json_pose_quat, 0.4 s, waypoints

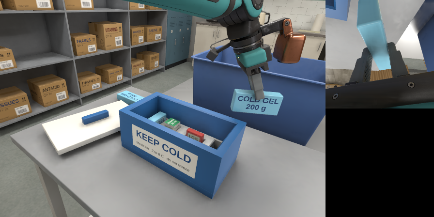R 671 -220 197, 22 -36 -91, 85 53 -1, 28. Camera 134 -327 399, 69 54 -48, 64 -77 4
{"arm": {"position": [0.671, -0.220, 0.197], "rotation": [0.185, 0.472, 0.856, -0.107], "gripper": 0.028}}

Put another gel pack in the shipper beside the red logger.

{"arm": {"position": [0.602, -0.202, 0.217], "rotation": [0.205, 0.240, 0.947, -0.057], "gripper": 0.021}}
